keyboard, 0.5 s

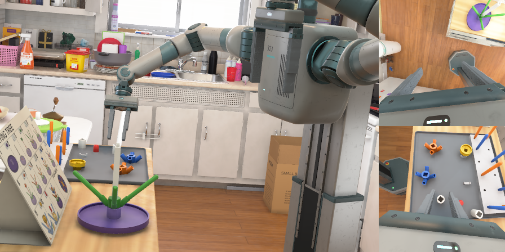R -235 557 2196, -3 86 -51, -100 0 7, 44. L 202 176 1315, 0 100 0, -42 0 91, 128. Camera 1519, 2 22 98, 100 -9 0

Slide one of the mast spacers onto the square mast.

R> a1 f4 w3
